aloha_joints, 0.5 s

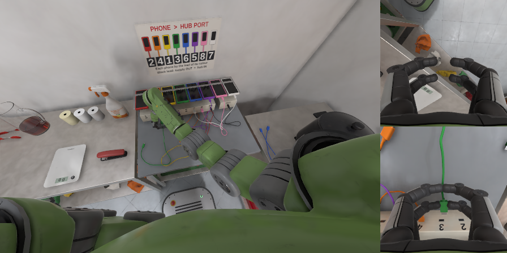R joints -29 31 23 47 136 126 74, 562 71 47, -1 0 -100, 0 100 0, 0, tips 19 -7 130, 18 4 130, -18 13 129, -18 -14 129. L joints 75 -32 87 55 124 143 4, 176 555 103, 0 0 -100, -71 71 0, 21, tips 18 18 131, 18 -18 130, -18 -19 130, -18 19 131. Torso joints 705. Base. Camera 100 -12 737, 52 -11 -85, -20 -98 0
[1.314, -0.561, 1.524, 0.965, 2.166, 2.491, 0.068, 0.17, 0.018, 0.018, 0.131, 0.018, -0.018, 0.130, -0.018, -0.019, 0.130, -0.018, 0.019, 0.131, -0.506, 0.539, 0.404, 0.817, 2.374, 2.195, 1.299, 0.00, 0.019, -0.007, 0.130, 0.018, 0.004, 0.130, -0.018, 0.013, 0.129, -0.018, -0.014, 0.129, 0.705, 0.000, 0.000, 0.000]

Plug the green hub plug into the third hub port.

[1.315, -0.562, 1.525, 0.965, 2.166, 2.491, 0.066, 0.16, 0.018, 0.018, 0.130, 0.018, -0.018, 0.130, -0.018, -0.019, 0.130, -0.018, 0.019, 0.131, -0.476, 0.635, 0.304, 0.748, 2.438, 2.072, 1.345, 0.00, 0.019, 0.017, 0.109, 0.018, -0.028, 0.096, -0.018, -0.019, 0.101, -0.018, 0.020, 0.100, 0.705, 0.000, 0.000, 0.000]
